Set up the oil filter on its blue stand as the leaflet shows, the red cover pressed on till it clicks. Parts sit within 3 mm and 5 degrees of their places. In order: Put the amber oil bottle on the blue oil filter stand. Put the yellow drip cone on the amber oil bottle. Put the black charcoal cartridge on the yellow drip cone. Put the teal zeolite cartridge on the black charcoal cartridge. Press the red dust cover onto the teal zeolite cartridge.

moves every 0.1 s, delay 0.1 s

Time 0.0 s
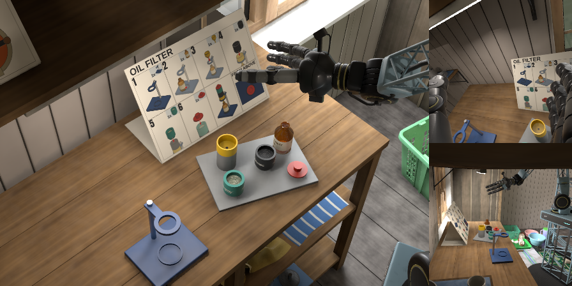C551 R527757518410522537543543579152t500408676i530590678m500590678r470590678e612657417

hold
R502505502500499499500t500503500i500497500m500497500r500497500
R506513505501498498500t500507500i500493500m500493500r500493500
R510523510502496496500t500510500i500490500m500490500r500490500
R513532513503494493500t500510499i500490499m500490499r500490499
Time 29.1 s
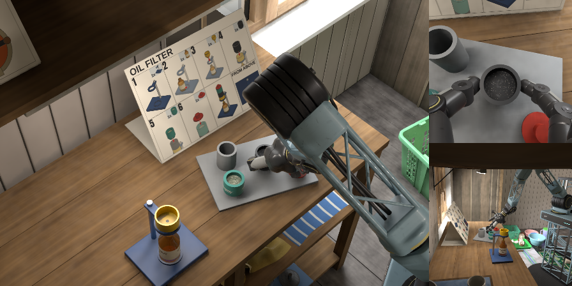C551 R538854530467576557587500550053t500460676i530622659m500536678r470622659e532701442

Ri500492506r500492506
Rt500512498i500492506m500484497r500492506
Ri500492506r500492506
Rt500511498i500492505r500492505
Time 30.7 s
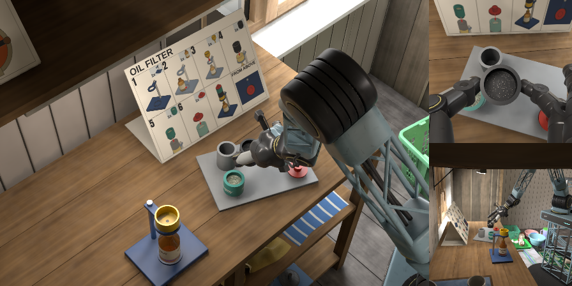C551 R523830515462576554581500558052t500461676i530599675m500536678r470599675e548678420

R469468470500491500500
R468469469500491501500
R467471469499491501500
R466472468499491500500e535481486
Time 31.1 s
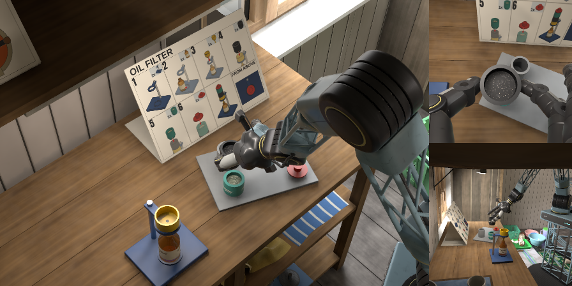C551 R511819504456575549575500566052t500461676i530599675m500536678r470599675e558671411

R467473468500490500500e532484488
R466475466500490500500e528487489
R465477466500491500500
R464479466500492500500
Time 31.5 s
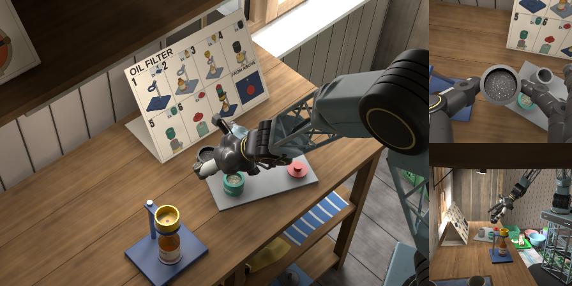C551 R495807489450575543564499577052t500461676i530599675m500536678r470599675e572663403

R464482464499493501500
R464487462499493501500
R466493464500494500500
R470500466500495500500
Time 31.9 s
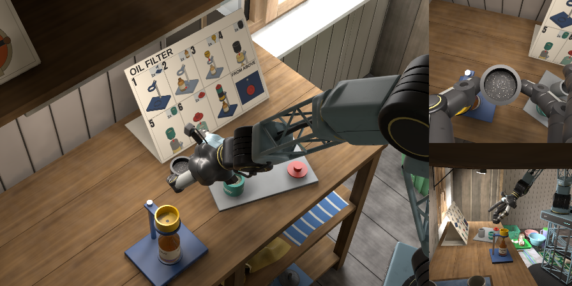C551 R480801474446575537557500582052t500461676i530599675m500536678r470599675e575662398

R475503471e485506479
R482504478e485506478
R489503485e489505484
hold
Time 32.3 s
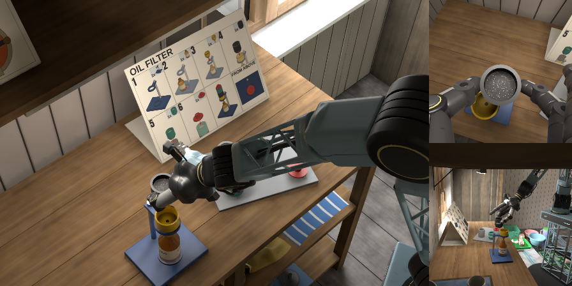C551 R472803465445576536555500584052t500461676i530599675m500536678r470599675e570664392

hold
R500499501
hold
R502500496
